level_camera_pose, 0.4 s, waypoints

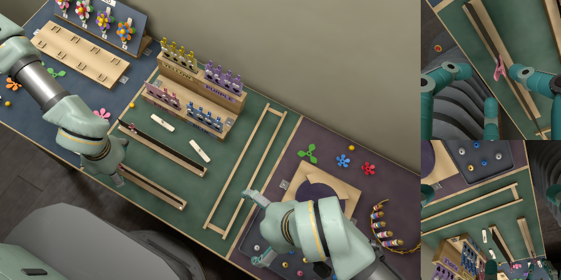R 140 698 82, -11 98 14, -99 -9 -14, 135, tips 0 -76 146, 65 37 147, -65 38 146. L -213 804 230, -1 100 0, 49 0 87, 47, tips 0 32 146, 28 -16 147, -27 -15 147. Base. Camera 897, 3 93 36, 100 -3 0
R535675271489598514401491486135t500500500i500500500m500500500 L447701308499600500549500587047t500500500i500500500m500500500 B500500500

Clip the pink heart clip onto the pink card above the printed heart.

L447703307499600500550500587047t500501500m500501500 B501500500
